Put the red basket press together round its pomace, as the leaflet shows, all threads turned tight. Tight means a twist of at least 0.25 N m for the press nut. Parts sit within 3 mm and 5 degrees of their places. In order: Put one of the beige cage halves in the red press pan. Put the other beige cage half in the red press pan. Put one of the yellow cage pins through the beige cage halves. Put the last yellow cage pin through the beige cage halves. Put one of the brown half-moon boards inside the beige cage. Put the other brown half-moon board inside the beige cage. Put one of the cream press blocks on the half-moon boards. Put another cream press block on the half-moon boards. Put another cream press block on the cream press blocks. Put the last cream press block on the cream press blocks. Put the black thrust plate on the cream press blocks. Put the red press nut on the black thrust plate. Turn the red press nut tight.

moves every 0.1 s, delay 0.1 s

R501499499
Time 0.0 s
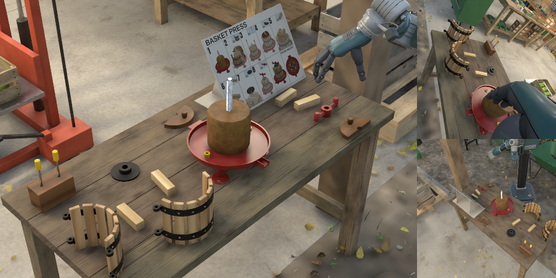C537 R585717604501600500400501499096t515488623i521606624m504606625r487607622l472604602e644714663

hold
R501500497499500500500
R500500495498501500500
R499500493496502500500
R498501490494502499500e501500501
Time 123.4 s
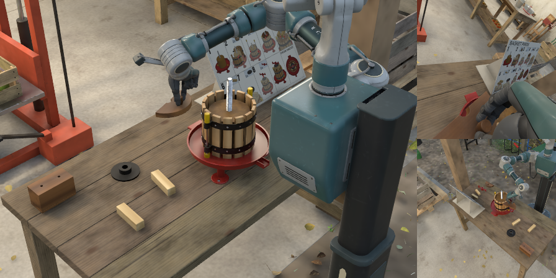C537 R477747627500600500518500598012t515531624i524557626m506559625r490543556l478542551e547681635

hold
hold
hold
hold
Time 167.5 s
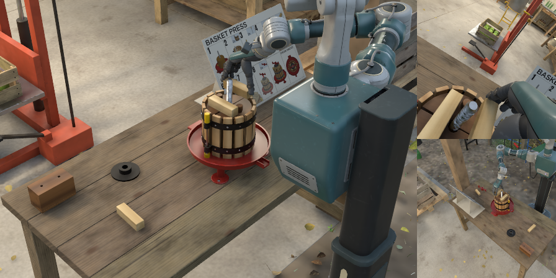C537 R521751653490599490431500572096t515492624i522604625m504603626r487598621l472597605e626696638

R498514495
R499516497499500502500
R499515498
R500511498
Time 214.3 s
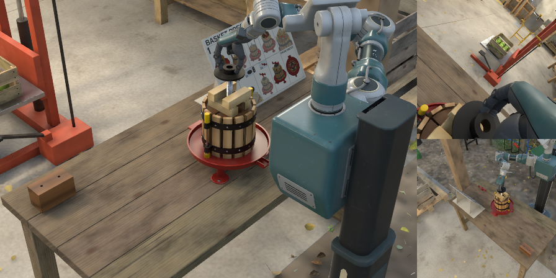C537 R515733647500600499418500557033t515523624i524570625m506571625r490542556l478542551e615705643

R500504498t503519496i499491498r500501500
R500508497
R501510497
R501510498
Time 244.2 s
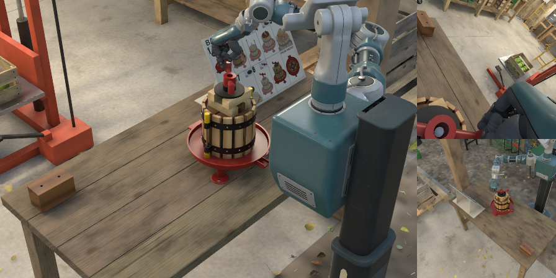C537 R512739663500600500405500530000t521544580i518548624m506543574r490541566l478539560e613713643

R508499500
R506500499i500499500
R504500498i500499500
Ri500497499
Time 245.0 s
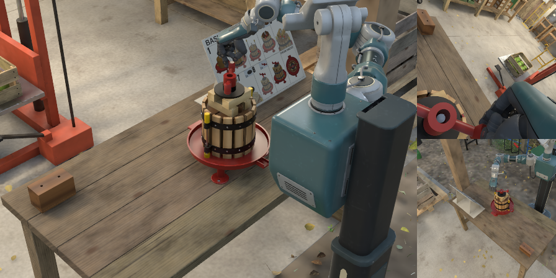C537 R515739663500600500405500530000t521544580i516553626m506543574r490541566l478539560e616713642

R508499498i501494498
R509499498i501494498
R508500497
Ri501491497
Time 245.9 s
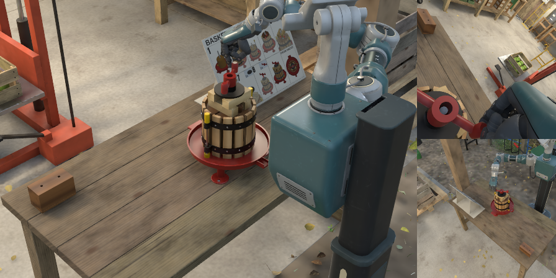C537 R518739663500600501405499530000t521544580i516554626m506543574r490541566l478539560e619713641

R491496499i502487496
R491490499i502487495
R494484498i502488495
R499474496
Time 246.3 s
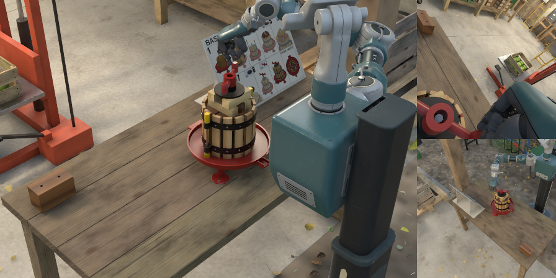C537 R515736664500600500405500530000t521544580i518543623m506543574r490541566l478539560e616713642

R503465494i500498499
R510462489i499503501
R514464484i499504502
R514471484i499505502
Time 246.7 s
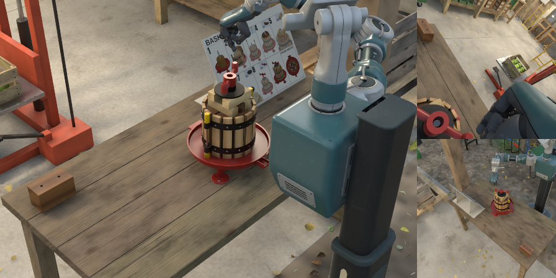C537 R518722660500600500405500530000t521544580i518541622m506543574r490541566l478539560e614709643

R510480488e504491498
R504490494i500502501
R501497497i499504501
Ri500502501
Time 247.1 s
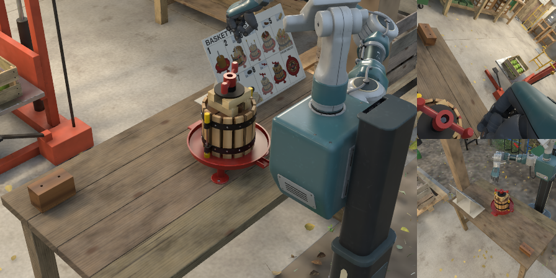C537 R521715657500600500405500530000t521544580i518545624m506543574r490541566l478539560e616706642

hold
Ri500502501
Rt499500508i499510503m500500504r500499501
R500499499t498492529i499523505m499503521r500498514l500498505
Rt496468542i501542503m498525542r499507537l500500526
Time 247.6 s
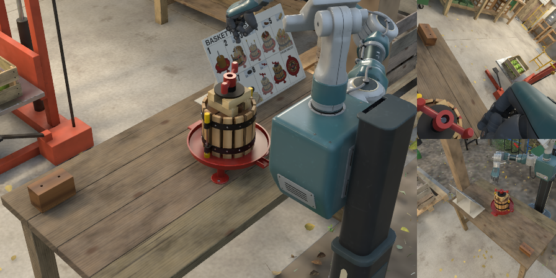C537 R521715657500600500405500530000t521544582i517549625m506543575r490540566l478539560e616706642

Rt495451533i503548497m499549543r497544553l496525546
Rt496453514i502533496m499557527r498561540l493559538
Rt498474500i503518496r499551516l494562515
Rt499488498m500518500l498536497
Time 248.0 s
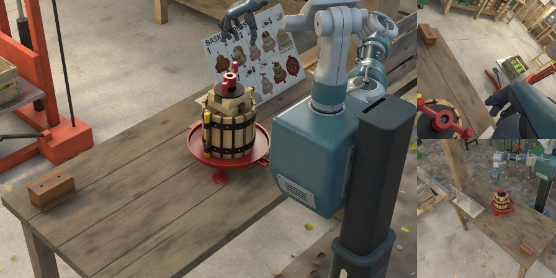C537 R521715657500600500405500530064t516506625i519594627m504578623r489563617l475550600e616706642

Rm500506499r500513498l501513495
Rl501506497
Ri500501500
hold
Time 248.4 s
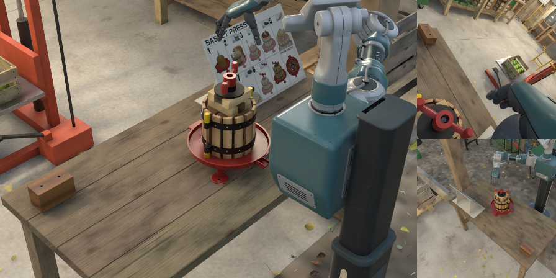C537 R521715657500600500405500530096t515488623i521605624m504606625r488604622l472601604e616706642

hold
hold
hold
hold
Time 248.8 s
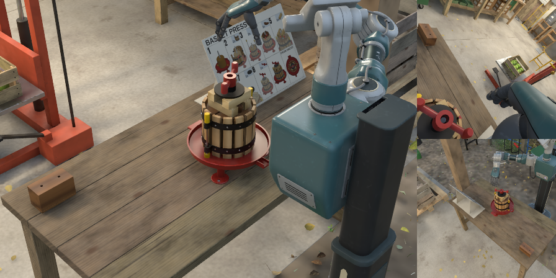C537 R521715657500600500405500530096t515488623i521604625m504606625r488607622l472604602e616706642

hold
hold
hold
hold
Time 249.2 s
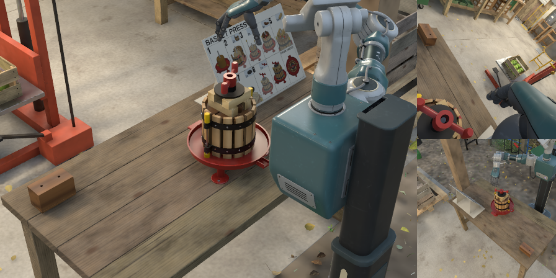C537 R521715657500600500405500530096t515488623i521604625m504606625r488607622l472604602e616706642

done
